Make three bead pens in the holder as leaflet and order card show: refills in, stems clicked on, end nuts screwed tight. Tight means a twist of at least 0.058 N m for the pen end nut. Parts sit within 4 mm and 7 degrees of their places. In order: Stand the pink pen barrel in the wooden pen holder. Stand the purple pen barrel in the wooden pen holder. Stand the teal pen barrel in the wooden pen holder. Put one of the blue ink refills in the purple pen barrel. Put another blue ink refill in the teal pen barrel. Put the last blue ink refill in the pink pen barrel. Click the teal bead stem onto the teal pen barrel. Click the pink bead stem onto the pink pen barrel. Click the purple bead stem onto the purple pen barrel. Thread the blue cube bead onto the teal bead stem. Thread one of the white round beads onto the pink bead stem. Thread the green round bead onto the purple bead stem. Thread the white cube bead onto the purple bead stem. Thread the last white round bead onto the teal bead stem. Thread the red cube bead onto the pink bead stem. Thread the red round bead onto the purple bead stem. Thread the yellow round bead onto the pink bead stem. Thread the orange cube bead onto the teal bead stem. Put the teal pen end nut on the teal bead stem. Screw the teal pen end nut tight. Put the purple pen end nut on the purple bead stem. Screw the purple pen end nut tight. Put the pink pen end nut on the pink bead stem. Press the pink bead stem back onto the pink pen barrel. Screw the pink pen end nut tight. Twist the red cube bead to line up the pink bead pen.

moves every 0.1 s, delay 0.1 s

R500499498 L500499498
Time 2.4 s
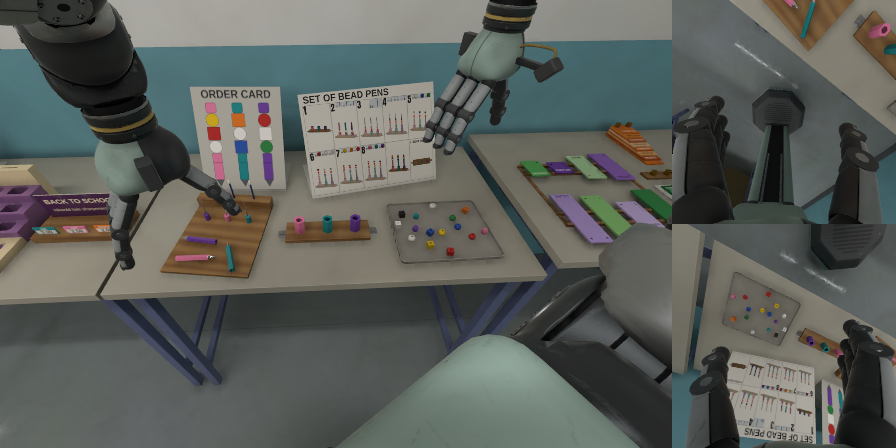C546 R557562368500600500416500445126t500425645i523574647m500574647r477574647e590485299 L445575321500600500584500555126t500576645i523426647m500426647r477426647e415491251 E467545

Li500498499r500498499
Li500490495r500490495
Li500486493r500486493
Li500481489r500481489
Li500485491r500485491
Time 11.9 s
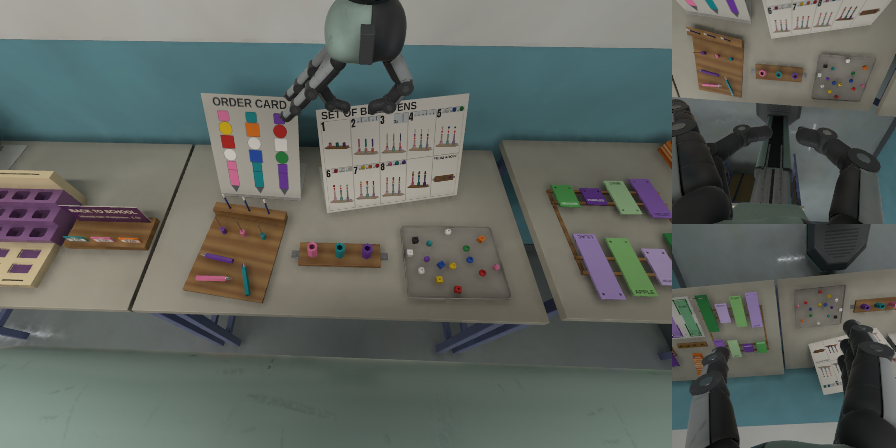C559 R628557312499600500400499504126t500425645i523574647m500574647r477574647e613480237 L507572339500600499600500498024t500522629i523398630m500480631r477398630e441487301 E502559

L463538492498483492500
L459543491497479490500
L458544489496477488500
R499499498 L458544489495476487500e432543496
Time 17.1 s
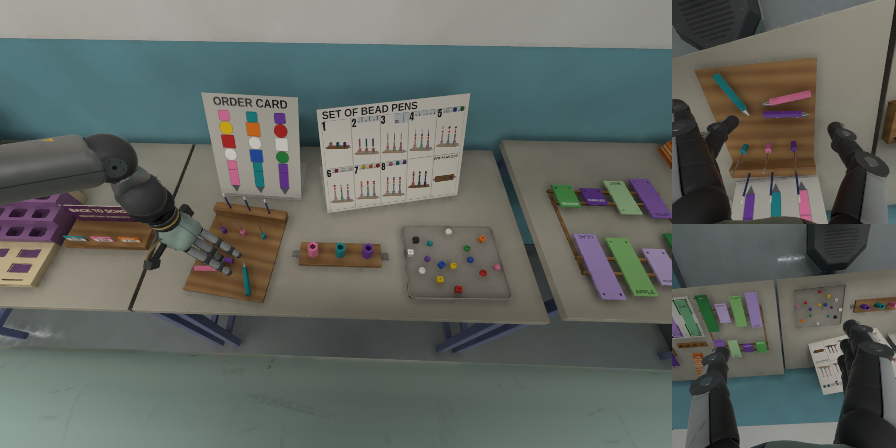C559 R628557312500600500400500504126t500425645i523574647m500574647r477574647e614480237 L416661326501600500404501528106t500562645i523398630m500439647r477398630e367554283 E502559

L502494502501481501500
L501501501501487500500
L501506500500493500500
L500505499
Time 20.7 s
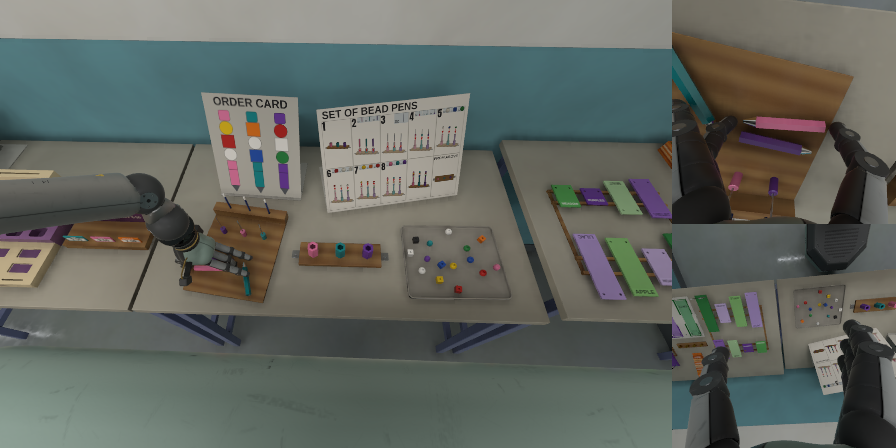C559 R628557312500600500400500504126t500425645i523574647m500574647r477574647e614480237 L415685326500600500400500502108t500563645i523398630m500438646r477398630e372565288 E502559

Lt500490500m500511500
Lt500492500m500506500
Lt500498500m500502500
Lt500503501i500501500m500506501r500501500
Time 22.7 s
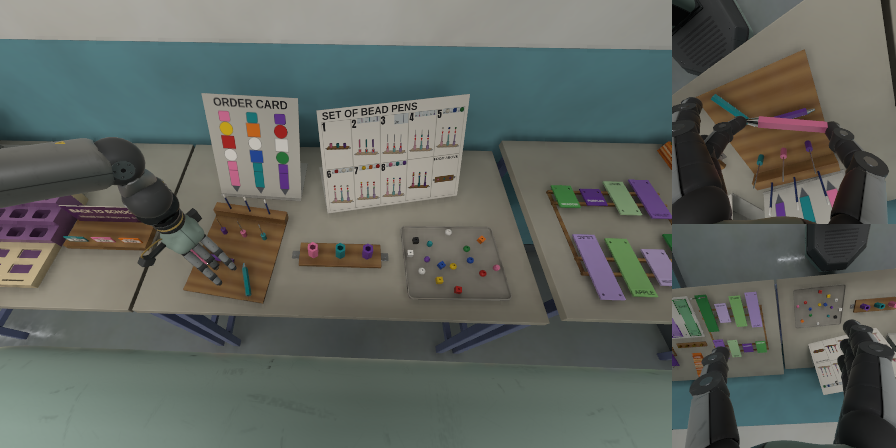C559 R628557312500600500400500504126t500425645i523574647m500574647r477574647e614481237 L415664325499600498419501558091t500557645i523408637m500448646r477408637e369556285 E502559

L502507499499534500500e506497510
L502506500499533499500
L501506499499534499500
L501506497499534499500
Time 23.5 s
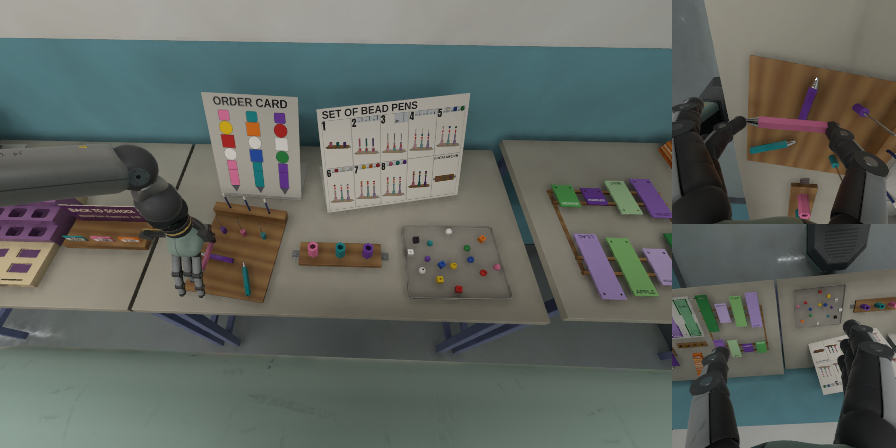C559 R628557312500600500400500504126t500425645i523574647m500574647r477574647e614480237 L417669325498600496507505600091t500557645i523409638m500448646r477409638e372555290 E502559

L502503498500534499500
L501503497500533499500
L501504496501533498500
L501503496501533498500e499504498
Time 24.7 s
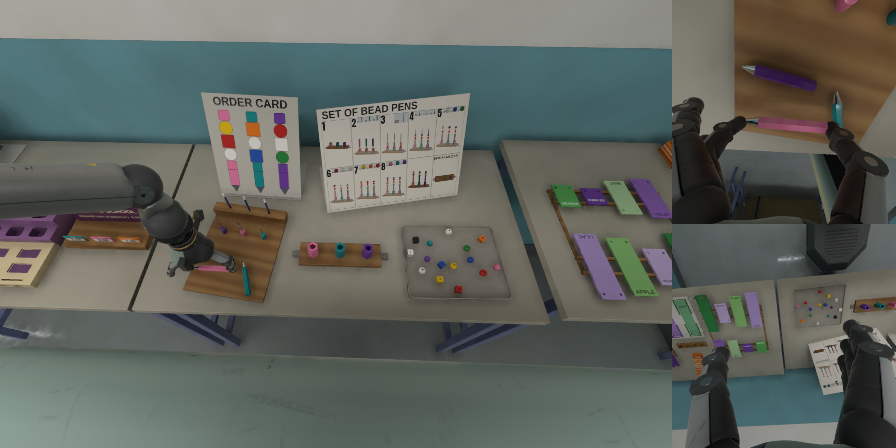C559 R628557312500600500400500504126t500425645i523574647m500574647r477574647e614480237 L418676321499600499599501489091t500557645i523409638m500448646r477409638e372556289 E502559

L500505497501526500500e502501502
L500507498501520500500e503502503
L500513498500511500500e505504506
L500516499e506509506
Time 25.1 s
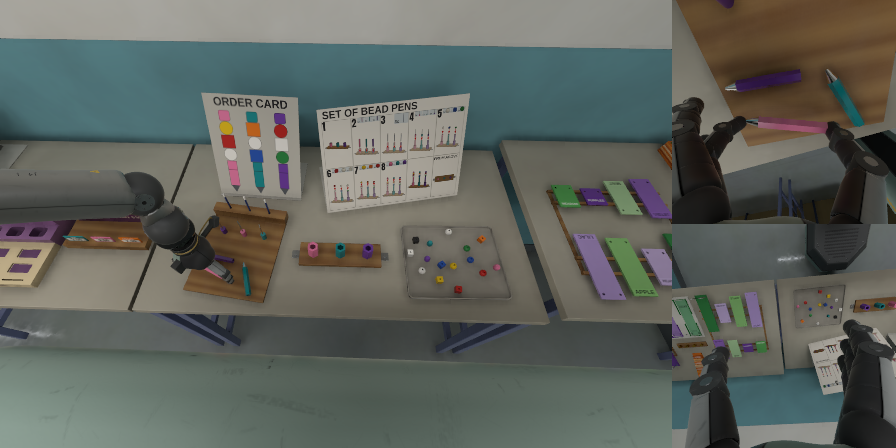C559 R628557312500600500400500504126t500425645i523574647m500574647r477574647e614480237 L419678321499600501589501454091t500557645i523409638m500448646r477409638e372557290 E502559

L500510499e503506503
L500503499
hold
hold
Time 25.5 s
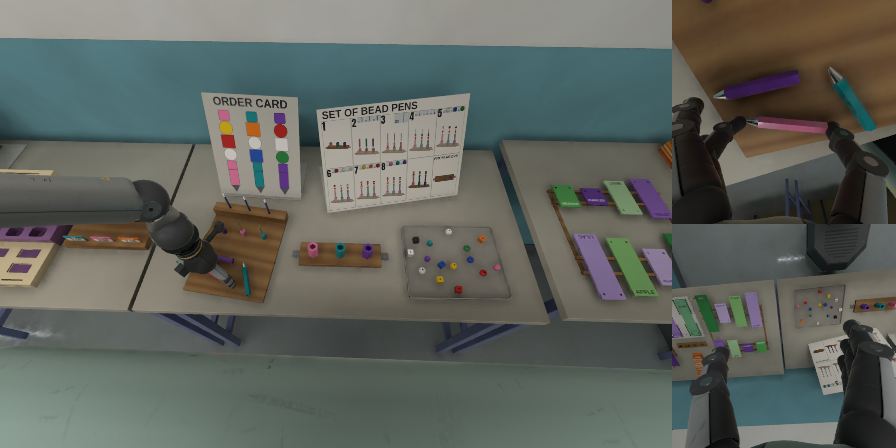C559 R628557312500600500400500504126t500425645i523574647m500574647r477574647e614480237 L419683320499600501586501449091t500557645i523409638m500448646r477409638e373559291 E502559

hold
L500501499500501500500
L500503499
L500504499
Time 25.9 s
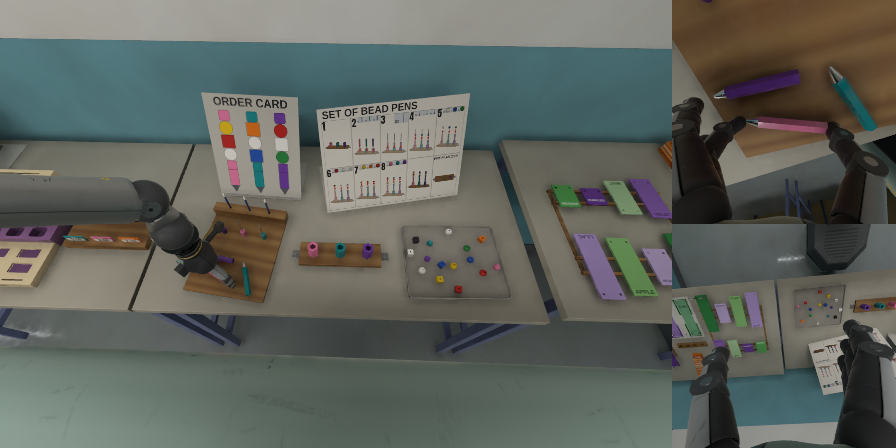C559 R628557312500600500400500504126t500425645i523574647m500574647r477574647e614480237 L419683320499600501586501449091t500557645i523409638m500448646r477409638e373559291 E502559

L500503500
L500502500
L500499499
hold
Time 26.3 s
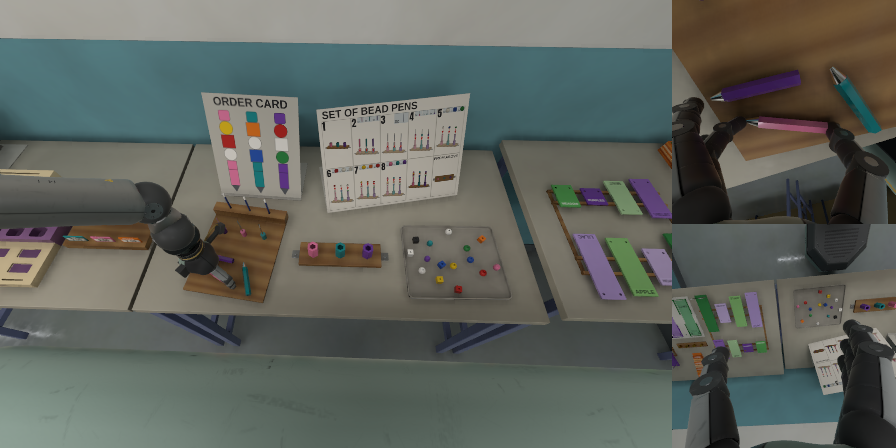C559 R628557312500600500400500504126t500425645i523574647m500574647r477574647e614480238 L419684321499600501585501448091t500557645i523409638m500449646r477409638e374560292 E502559

hold
hold
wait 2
Lt500498500m500503500
Lt500499500m500501500
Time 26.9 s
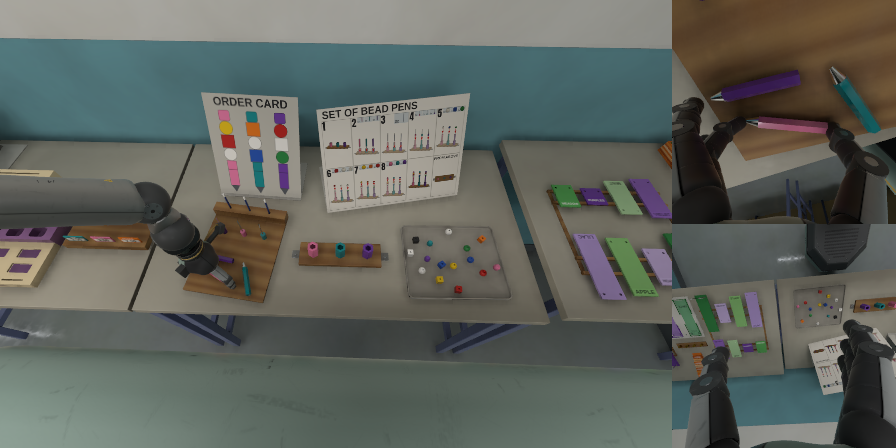C559 R628557312500600500400500504126t500425645i523574647m500574647r477574647e614480237 L419684320499600501585501448091t500557645i523409638m500448646r477409638e374560292 E502559

Lt500501500m500499500
hold
Lt500501500m500499500
Lt500502500m500499500
Lt500505500m500496500
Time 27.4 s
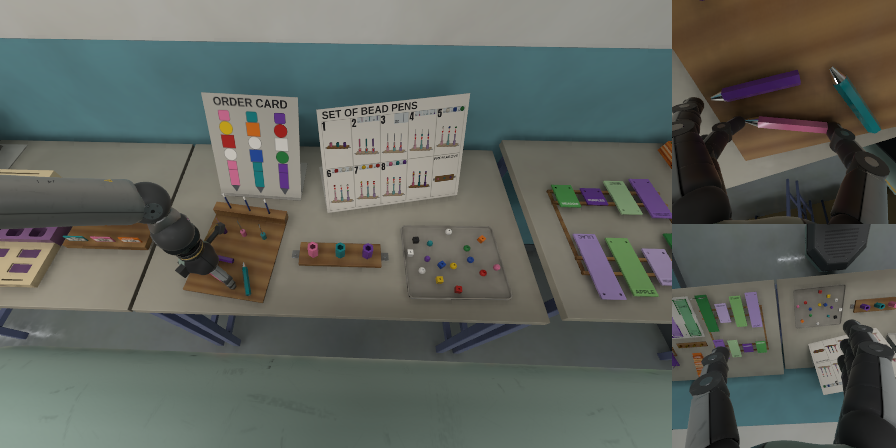C559 R628557312500600500400500504126t500425645i523574647m500574647r477574647e614480237 L419684320499600501585501448093t500558645i523409638m500447646r477409638e374560291 E502559

Lt500507500i500495497m500491500r500495497
Li500493495r500493495
Lt500502500i500492495m500495500r500492495
Li500493495r500493495
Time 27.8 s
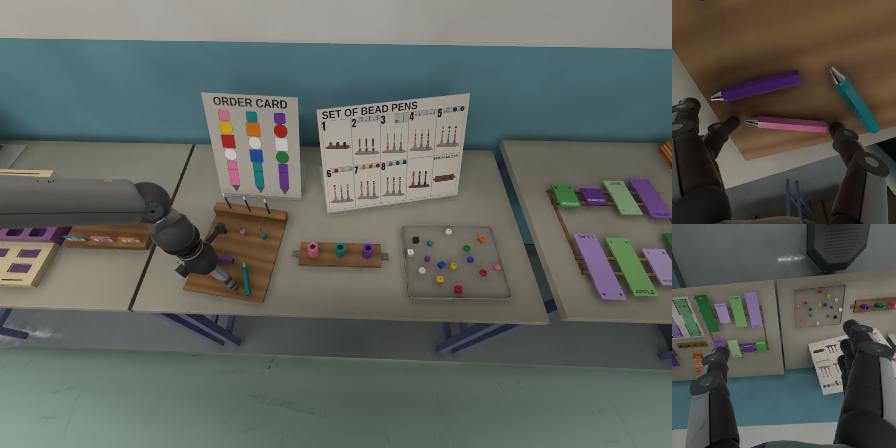C559 R628557312500600500400500504126t500425645i523574647m500574647r477574647e614480237 L419684320499600501585501448107t500564645i523406635m500440646r477406635e374560292 E502559

Lt500499500i500495496r500495496
L500498499
L500495499i500498498r500498498
L500491499
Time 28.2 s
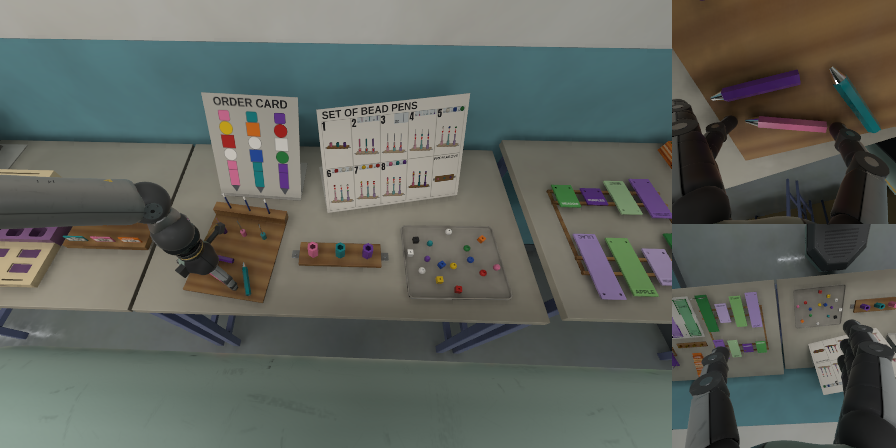C559 R628557312500600500400500504126t500425645i523574647m500574647r477574647e614480237 L419684320499600501585501448108t500564645i523399631m500438646r477399631e374560291 E502559

L499488499
L500486499
L500487499
L499490499
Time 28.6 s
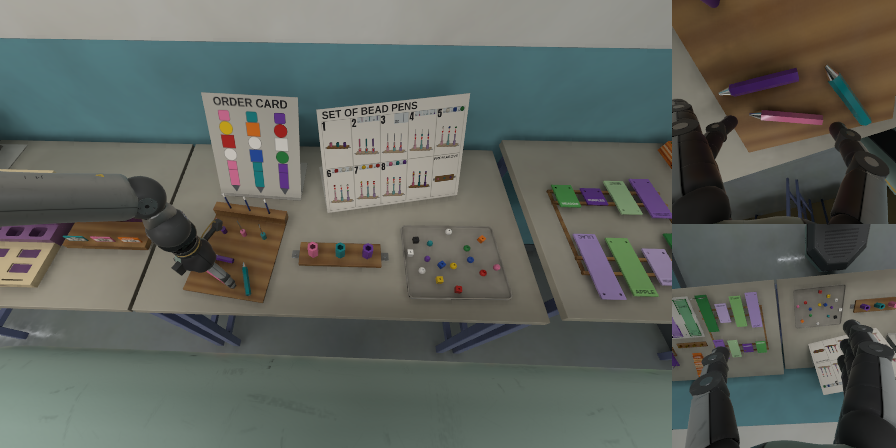C559 R628557312500600500400500504126t500425645i523574647m500574647r477574647e614480237 L419679320499600501585501448108t500564645i523399631m500438646r477399631e372558290 E502559

L500494499
hold
hold
L500494499500495500500t500499500i500498498m500502500r500498498
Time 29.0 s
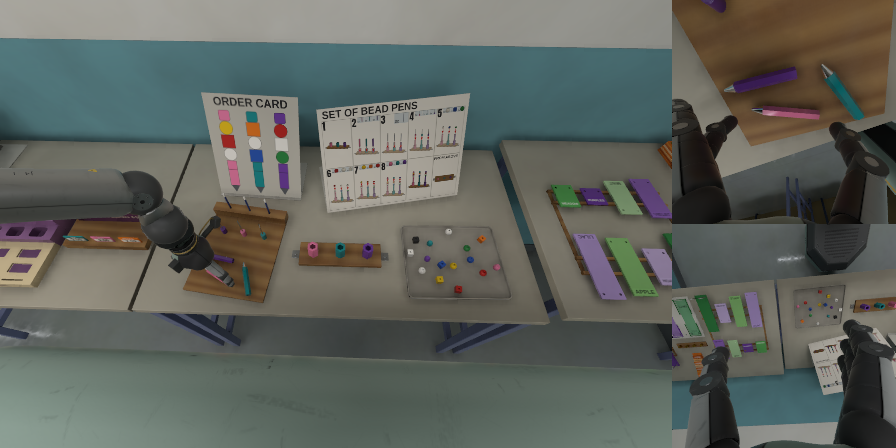C559 R628557312500600500400500504126t500425645i523574647m500574647r477574647e614480238 L419677320499600501585501448108t500564645i523399631m500438646r477399631e372556289 E502559

L500490499500489500500t500495500m500505500
L500491499500480500500t500492500m500508500
L501496498500472500500t500490500m500510500
L501498499500468499500t500491500m500511500
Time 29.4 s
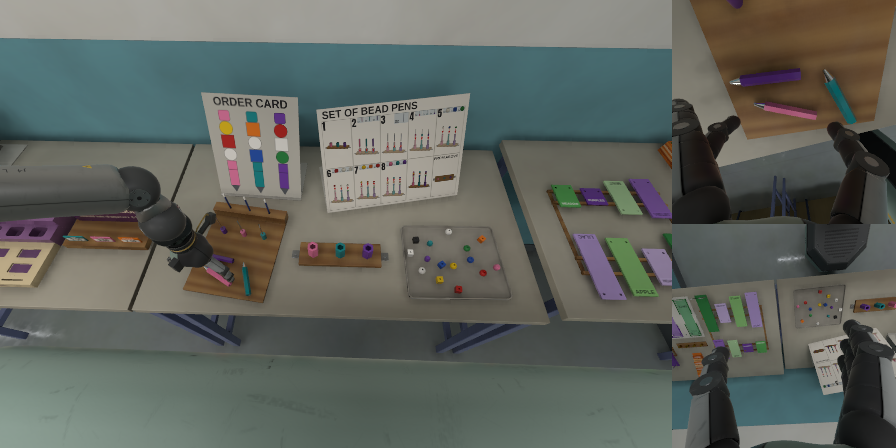C559 R628557312500600500400500504126t500425645i523574647m500574647r477574647e614480237 L419674320499600501593501463100t500560645i523400632m500443646r477400632e371556288 E502559

L501499499500466499500t500493500m500511499
L501500498500465500500t500494500m500512494e501503501
L502500498500466500500t500494500m500512490
L502499499500466499500t500492498m500511487
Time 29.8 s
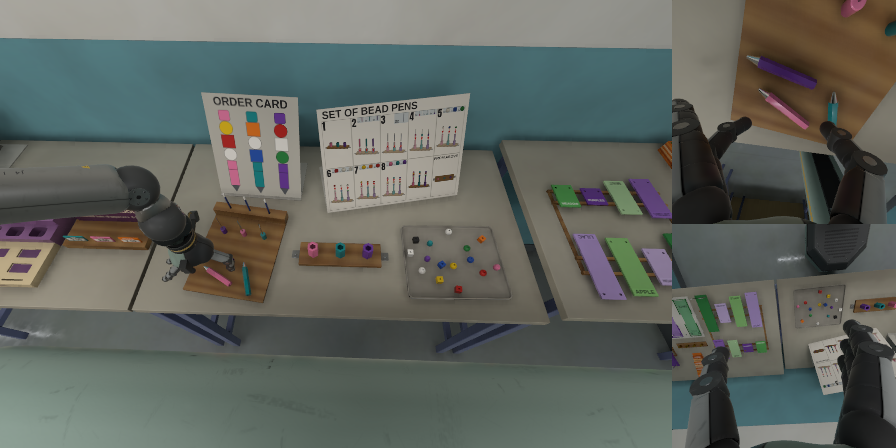C559 R628557312500600500400500504126t500425645i523574647m500574647r477574647e614480237 L419674320499600501599501513077t500551645i523400632m500457644r477400632e370557287 E502559

L502500498500466499500t500491494m500509490
L501500498499466500500t500491491m500509494
L501500499499465500500t500491489m500510498e502501503
L501500499500466500500t500491488m500506499
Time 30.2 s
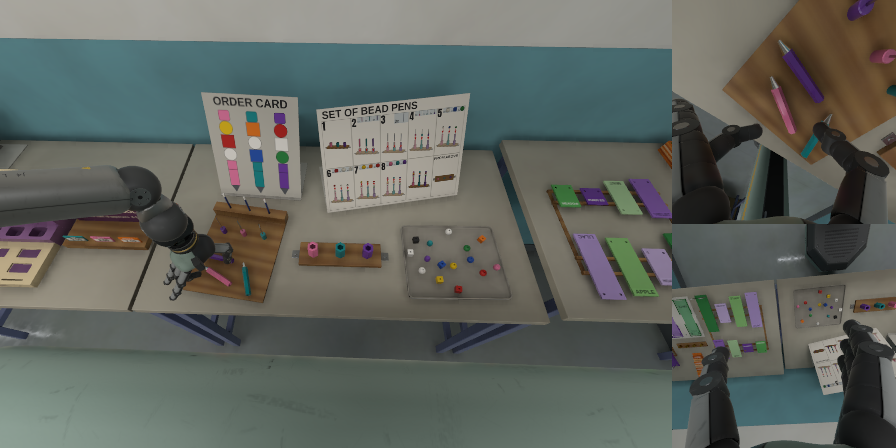C559 R628557312500600500400500504126t500425645i523574647m500574647r477574647e614480238 L420674320499600500579500561053t500541640i523400632m500471631r477400632e370559287 E502559

L502500499500466500500t500491492m500505500
L502500498500466500500t500493496m500504500
L501500498500466500500t500494499
L501500498500466500500t500494501
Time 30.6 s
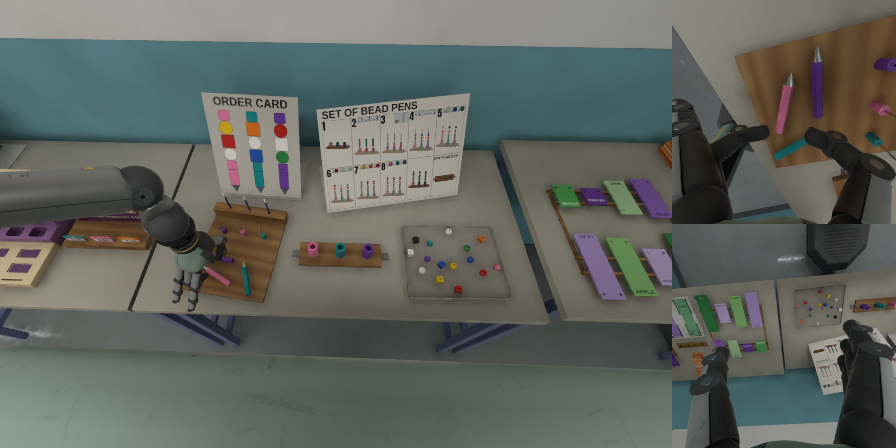C559 R628557312500600500400500504126t500425645i523574647m500574647r477574647e614480237 L421674320499600500538500592034t500530628i523400632m500478631r477400632e370560287 E502559

L501500499500466500500t500493501
L502500499500466500500t500496499i500498498m500504498r500498498e501500502
L501500499500466500500t500499500i500497497m500501500r500497497
L502500499500466499500t500498500m500499500
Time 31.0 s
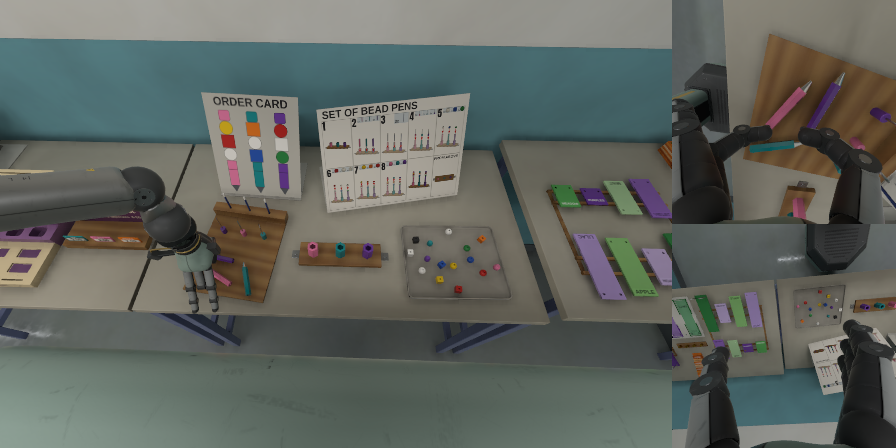C559 R628557312500600500400500504126t500425645i523574647m500574647r477574647e614480238 L421674319499600500487500599025t500524629i523400632m500481630r477400632e370562286 E502559

L501500498499465499500t500497499i500498498m500504498r500498498
L501500498500465500500t500498500i500496496m500499500r500496496
L501500498500466500500i500496496r500496496
L502500498500467500500i500496496r500496496
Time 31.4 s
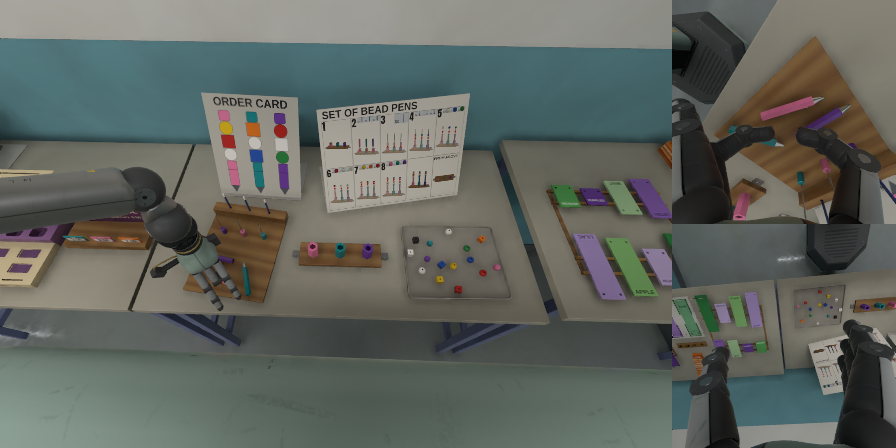C559 R628557312500600500400500504126t500425645i523574647m500574647r477574647e614480237 L422675319500600500439500579021t500522628i523401632m500483629r477401632e370563285 E502559

L502501498499466500500e502501503
L502500499500466500500m500499501
L502500499500466500500
L502501498500466500500
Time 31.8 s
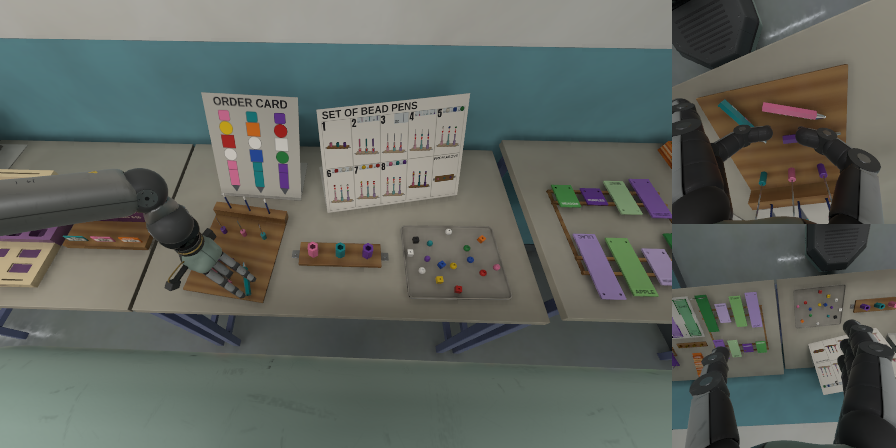C559 R628557312500600500400500504126t500425645i523574647m500574647r477574647e614480238 L423675319500600499410500544023t500521629i523401632m500481630r477401632e370564286 E502559

L502501498500466500500
L502501498500466500500
L502501497500465500500
L503501497500465499500
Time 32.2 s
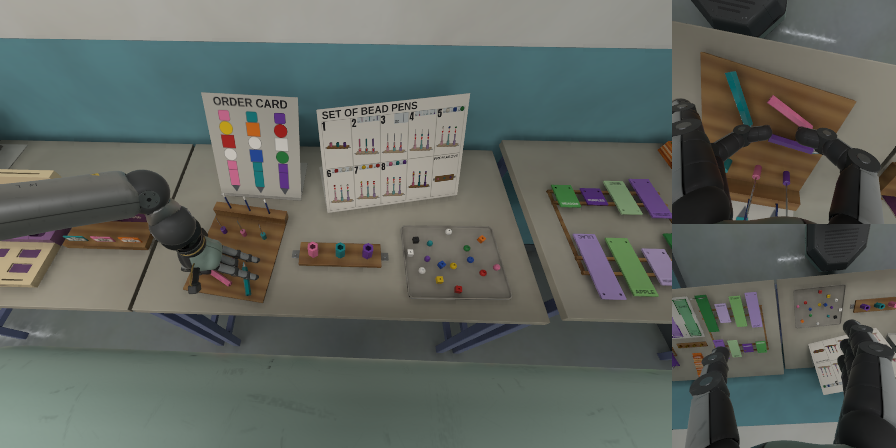C559 R628557312500600500400500504126t500425645i523574647m500574647r477574647e614480237 L424675319500600500400500494024t500521629i523401632m500480631r477401632e370566285 E502559

L502502498500466499500e501501501
L502502498500467500500
L502502498500469500500
L502503497500473500500
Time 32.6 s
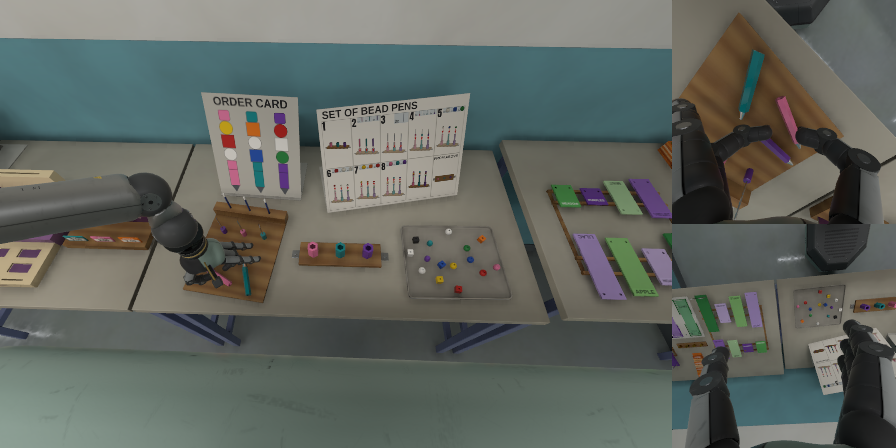C559 R628557312500600500400500504126t500425645i523574647m500574647r477574647e614480238 L425676318500600500420500439024t500521629i523401632m500480631r477401632e370567285 E502559

L501503499500477500500
L501506498500484499500
L500508499500491499500
L499506499500496500500
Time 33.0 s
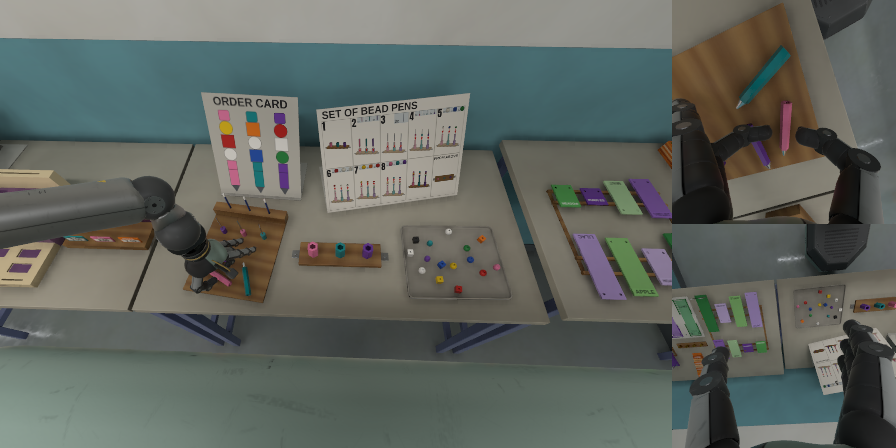C559 R628557312500600500400500504126t500425645i523574647m500574647r477574647e614480238 L425679317500600500446500416024t500521629i523401632m500480631r477401632e371570284 E502559

L500502499
hold
hold
hold
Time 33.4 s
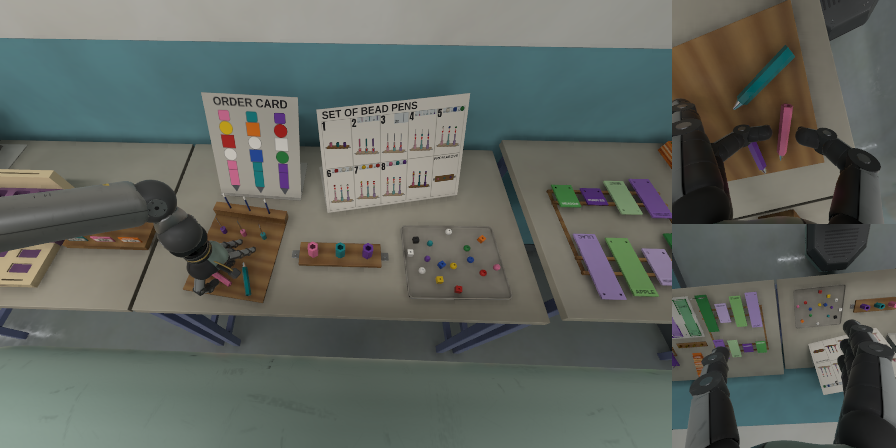C559 R628557312500600500400500504126t500425645i523574647m500574647r477574647e614480237 L425680317500600500449500414024t500521629i523401632m500480631r477401632e371571284 E502559

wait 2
L499501499
L499503499
L499505499500501500500
L499505500
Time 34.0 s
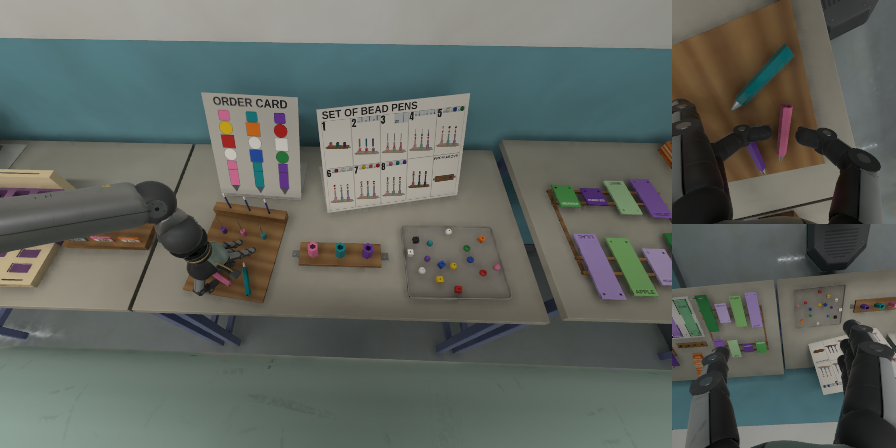C559 R628557312500600500400500504126t500425645i523574647m500574647r477574647e614480237 L425681317500600500449500414024t500521629i523401632m500480631r477401632e371571284 E502559

L499505499
L499505499
L499505499
L500505499500501500500
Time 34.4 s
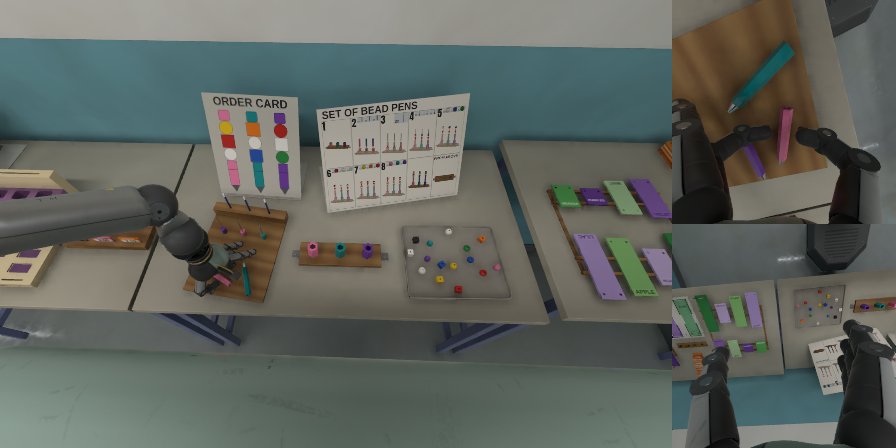C559 R628557312500600500400500504126t500425645i523574647m500574647r477574647e614480237 L425684317500600500448500415024t500521629i523401632m500480631r477401632e372572284 E502559

L500505499
L500505499
L500505499
L500505499
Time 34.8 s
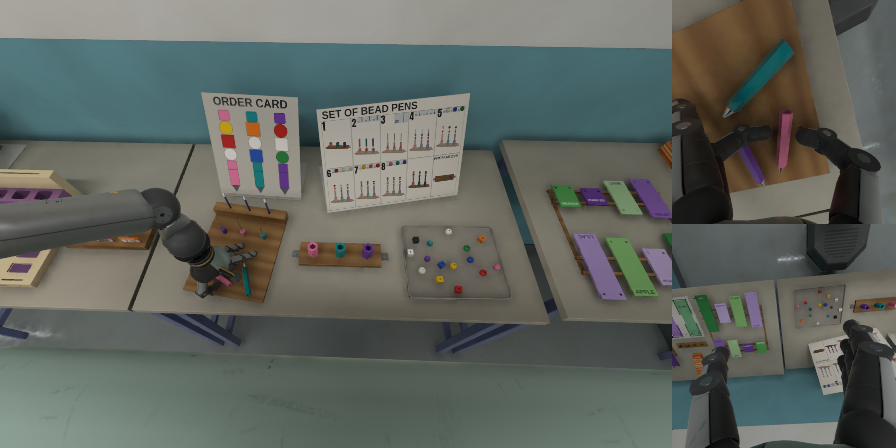C559 R628557312500600500400500504126t500425645i523574647m500574647r477574647e614480237 L425686317500600500447500415024t500521629i523401632m500480631r477401632e372573285 E502559

L500505499
L500505499
L499504499
L500499499i500498498r500498498
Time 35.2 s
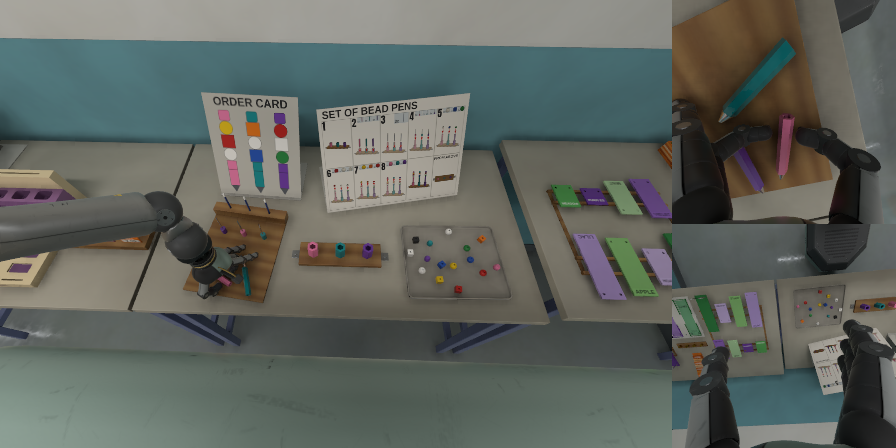C559 R628557312500600500400500504126t500425645i523574647m500574647r477574647e614480238 L425688317500600500447500415024t500521629i523401632m500480630r477401632e373574285 E502559

Li500497498r500497497
Li500495496
Li500496496
Lr500495496
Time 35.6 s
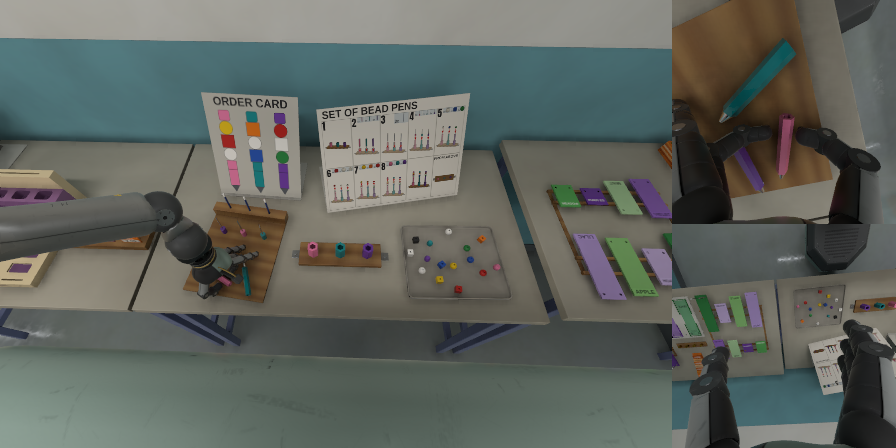C559 R628557312500600500400500504126t500425645i523574647m500574647r477574647e614480238 L425688317500600500447500415024t500521629i523398630m500480631r477401633e373574285 E502559

Lr500495495
L499500499t500499500i500498498m500501500
Lt500496500m500505500r500497497
Lt500495500
Lm500505500
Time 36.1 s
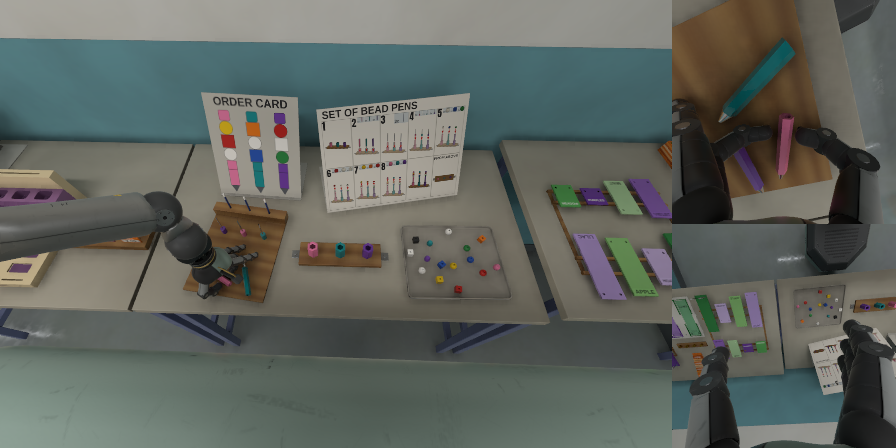C559 R628557312500600500400500504126t500425645i523574647m500574647r477574647e614480238 L425688317500600500447500415022t500520629i523401632m500481631r477400632e373574285 E502559

Lt500497500m500505500r500497497
L500501500t500497500m500505500
Lt500497500m500505500
L500500499t500501499m500501499r500497498
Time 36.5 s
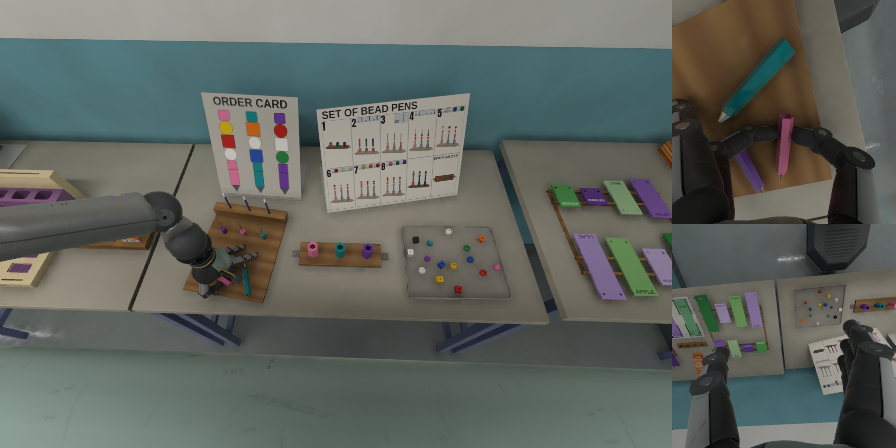C559 R628557312500600500400500504126t500425645i523574647m500574647r477574647e614480238 L425688317500600500447500415013t500517629i523401632m500486631r477400632e373574285 E502559

Lt500499498i500499499m500504497r500499499
Lt500498498i500503502m500505497r500503502
Lt500497499i500505504r500506505
L499500499i500505504r500506505
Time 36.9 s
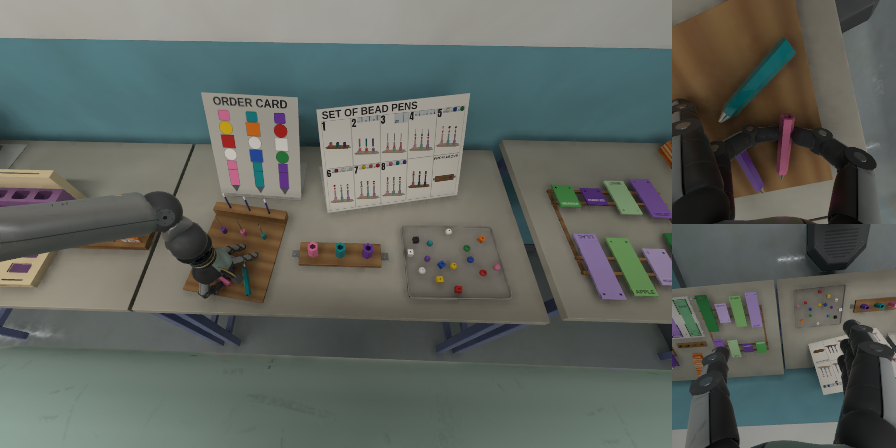C559 R628557312500600500400500504126t500425645i523574647m500574647r477574647e614480238 L425688317500600500447500415011t500517628i523402633m500488630r477400631e373574285 E502559

Lt500497499i500505504r500506505
Lm500504499r500506505
Lt500497499i500504503
hold
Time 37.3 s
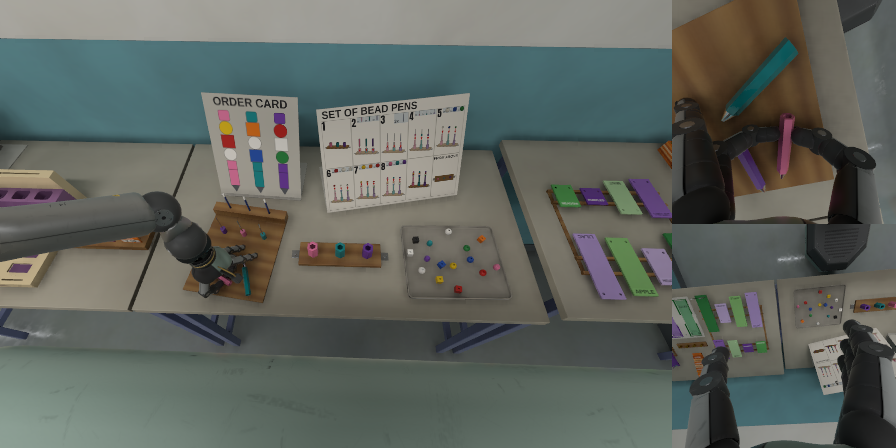C559 R628557312500600500400500504126t500425645i523574647m500574647r477574647e614480238 L425688318501600501447501415010t500516628i523405635m500489630r477404635e372574285 E502559

hold
L500489498499500500500
L502478498500499499500
L512474502505493492500
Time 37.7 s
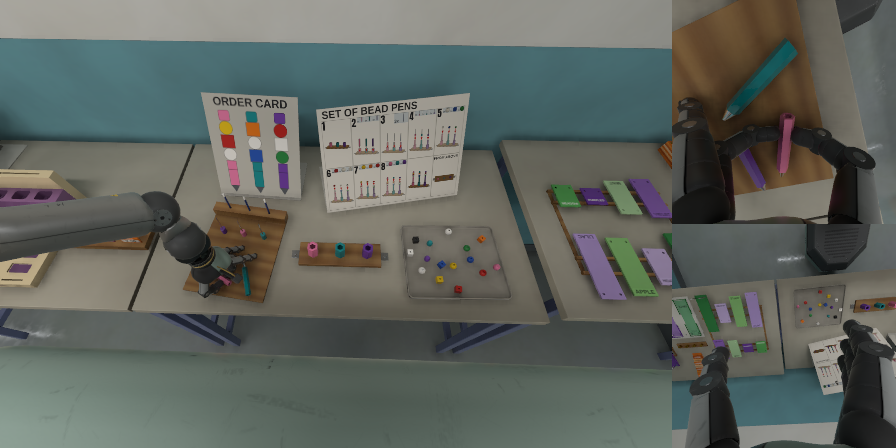C559 R628557312500600500400500504126t500425645i523574647m500574647r477574647e614480238 L425688318501600501447502415010t500516629i523406637m500489630r477406636e372573284 E502559

L522476504510486484500
L529477506511482478500
L531479507509481476500
L532481509508480474500
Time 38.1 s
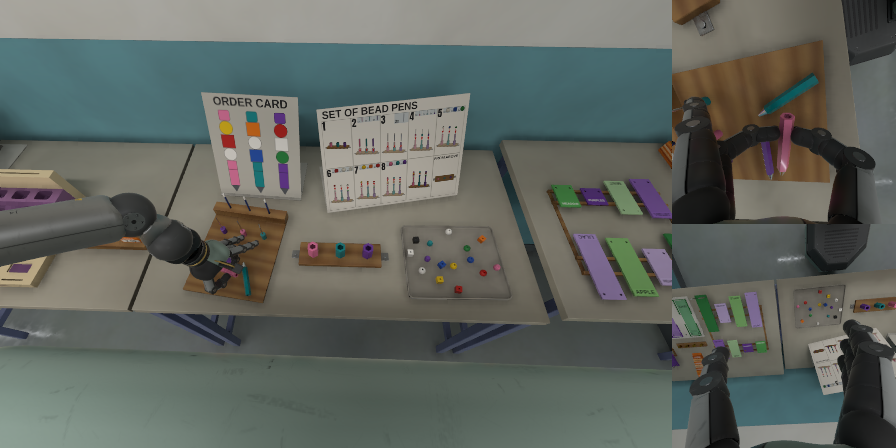C559 R628557312500600500400500504126t500425645i523574647m500574647r477574647e614480237 L434676320520597515465521409010t500516628i523410639m500489630r477409639e365569274 E502559

L531484510507480474500
L531485510506479474500
L531486509505478474500
L530487509506478474500e502512495
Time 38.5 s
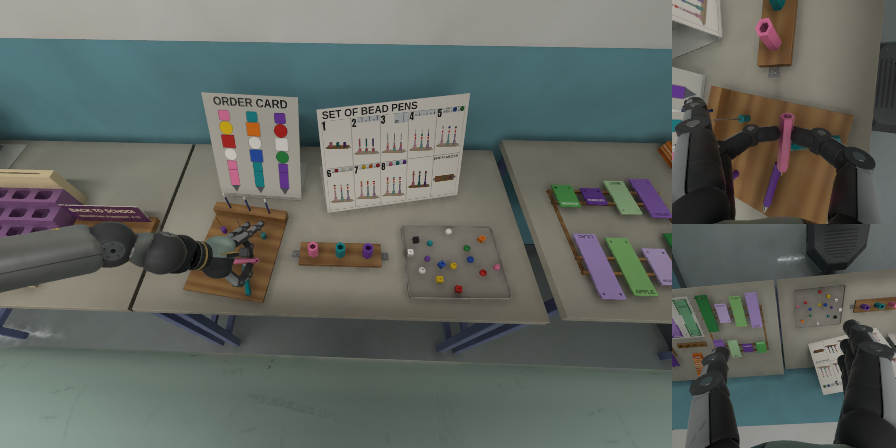C559 R628557313500600500400500504126t500425645i523574647m500574647r477574647e614480238 L446669324543585532500535406010t500516628i523410639m500489630r477409639e361569265 E502559

L529488509506479475500
L530488510507479475500
L530488510508479475500
L530487510509480475500
